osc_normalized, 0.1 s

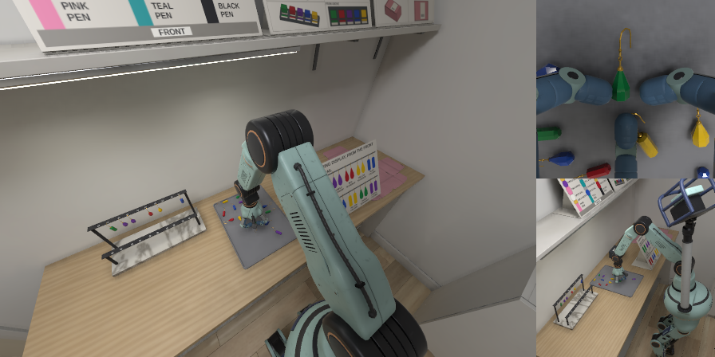R 464 -20 11, -2 -5 -100, 76 64 -5, 24, tips 0 -20 133, 17 10 133, -17 10 132. Base. Camera 42 167 739, 61 -38 -70, -53 -85 0

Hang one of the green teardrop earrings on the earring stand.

[-0.001, -0.007, -0.006, 0.000, 0.000, 0.000, 0.69, 0.000, 0.016, 0.000, -0.014, -0.011, 0.000, 0.009, -0.005, 0.001, 0.000, 0.000, 0.000]
